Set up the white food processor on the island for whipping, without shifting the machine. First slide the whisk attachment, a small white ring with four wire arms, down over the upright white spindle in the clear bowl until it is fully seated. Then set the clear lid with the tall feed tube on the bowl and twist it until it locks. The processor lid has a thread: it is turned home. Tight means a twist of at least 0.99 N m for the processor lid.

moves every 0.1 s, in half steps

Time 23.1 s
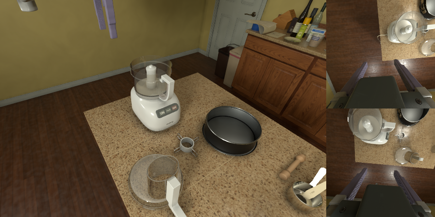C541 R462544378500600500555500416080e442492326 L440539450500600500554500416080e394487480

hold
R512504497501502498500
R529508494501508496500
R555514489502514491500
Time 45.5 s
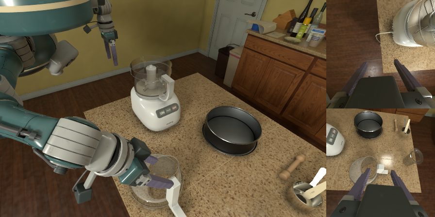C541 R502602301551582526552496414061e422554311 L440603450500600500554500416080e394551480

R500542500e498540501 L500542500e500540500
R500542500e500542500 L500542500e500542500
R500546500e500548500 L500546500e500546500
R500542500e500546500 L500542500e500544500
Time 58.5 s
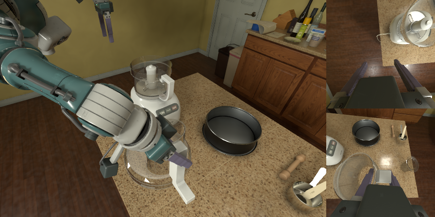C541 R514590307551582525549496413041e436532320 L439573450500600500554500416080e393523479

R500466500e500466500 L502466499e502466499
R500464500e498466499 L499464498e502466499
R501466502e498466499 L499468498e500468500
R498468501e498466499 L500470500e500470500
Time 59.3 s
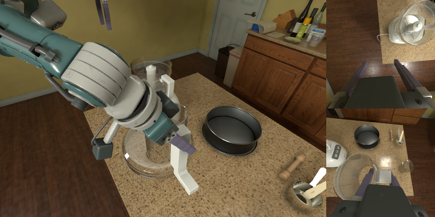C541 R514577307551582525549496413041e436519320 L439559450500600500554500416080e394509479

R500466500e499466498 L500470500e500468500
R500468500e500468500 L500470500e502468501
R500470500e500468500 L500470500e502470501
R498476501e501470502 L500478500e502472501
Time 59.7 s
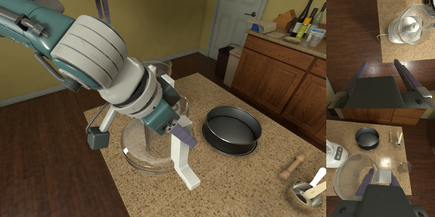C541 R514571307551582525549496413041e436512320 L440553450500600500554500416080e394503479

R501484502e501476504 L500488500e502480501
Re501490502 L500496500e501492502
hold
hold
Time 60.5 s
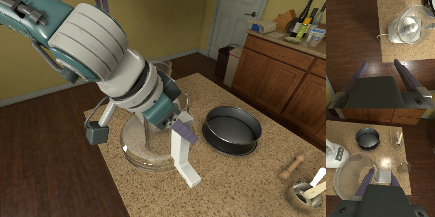C541 R513569308550582526549497413041e436509320 L439552450500600500554500416080e393501480

R499474573502490499500
R499468589502488499500
R498466602502488499500
R498468608502486501500
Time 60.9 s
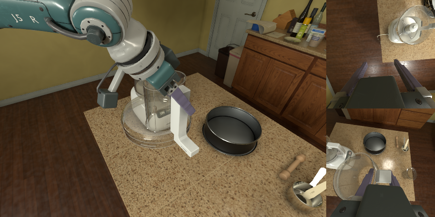C541 R514564325549582529555496417041e429511315 L439552450500600500554500416080e393501480

R497474613503486503500
R498478616503484503500
R496484617502484501500
R496490615502484501500
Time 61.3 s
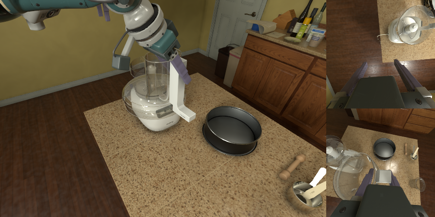C541 R513559347545582534563497423041e431509316 L439552450500600500554500416080e394501479

R496494615502484501500
R498496615503484503500
R498500615503484503500
R498502615501486502500
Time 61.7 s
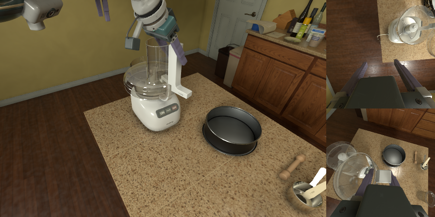C541 R512559370541582539571498430041e438506322 L439552450500600500554500416080e393501480

R498502615501486502500
R498500615502484501500
R498500615502484501500
R497500613502486501500
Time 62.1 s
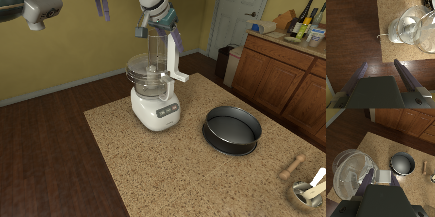C541 R512560393536582544578499438041e447503333 L439552450500600500554500416080e393501480

R497500604501486502500
R496500594501488502500
R498500571501490502500
R499498550502494501500
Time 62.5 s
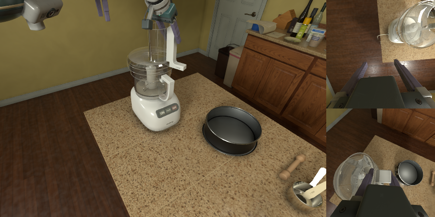C541 R511561412532583546583499444041e453502346 L439552450500600500554500416080e394501479

R500498525502496501500
hold
hold
hold
hold
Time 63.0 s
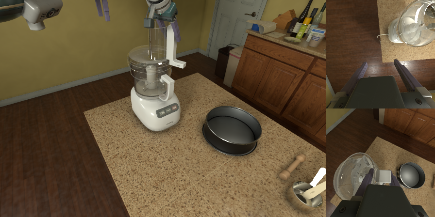C541 R511561416531583547584500446041e454502349 L439552450500600500554500416080e393501480

hold
R498496499
hold
hold
R500498500
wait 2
R499506502498500501500
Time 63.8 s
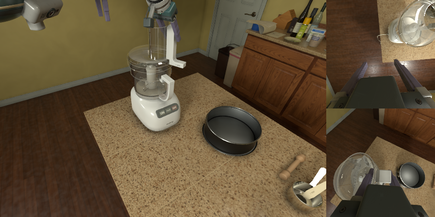C541 R511560415531583547584500446041e454502348 L439552450500600500554500416080e393501480

R499516502
R501520502
R500520500
R500516500501500502500
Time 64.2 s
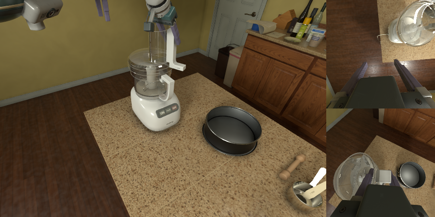C541 R511564416531583546584499446041e454503349 L439552450500600500554500416080e393501480

R498518501
R498518501
R500516500
R500510500
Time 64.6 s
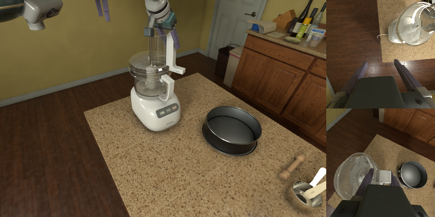C541 R511568416530583546584500446041e454505350 L439552450500600500554500416080e393501480

hold
L500500500
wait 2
R497500495500506500500
R495498489501514502500
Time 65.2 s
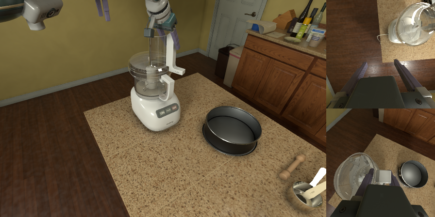C541 R511568415531583546583500444040e454505350 L440552450500600500554500416080e394501479

R491496484501520502500
R489496482501522502500
R488496480501524502500
R487496481501526502500
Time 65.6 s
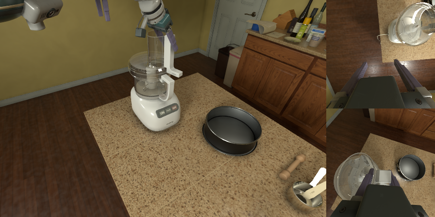C541 R509568412538583540573500432040e453503346 L440552450500600500554500416080e394501479

R487496481501526502500
R487498483501524502500
R488498485501520502500e493504483
R488498487501520502500e497512488
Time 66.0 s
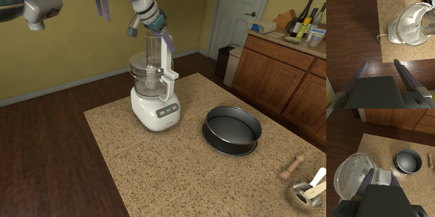C541 R507568409543583534562500422040e452503344 L440552450500600500554500416080e394501479

R489496489500518500500e494506487
R489496490500516500500
R492496492500512500500
R492496494500510500500
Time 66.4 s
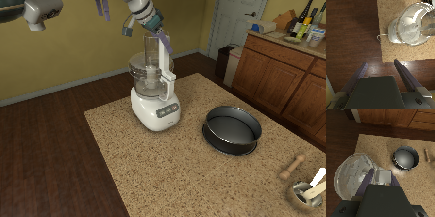C541 R506568407546583531555500417040e452504343 L440552450500600500554500416080e394501479

R494496493500508500500
R494496493500508500500
R495496495500506500500
R495496495500506500500
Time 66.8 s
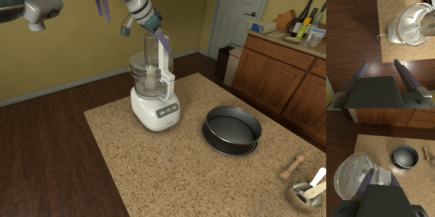C541 R505568407547583529553500415040e452503342 L440552450500600500554500416080e394501479

hold
R495498495501508502500
hold
hold
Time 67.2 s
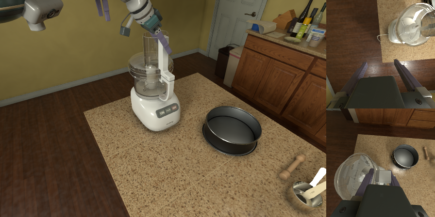C541 R505568407546584529552501415040e452504342 L440552450500600500554500416080e394501479

R497496497500504500500
R499496498500500500521
hold
hold
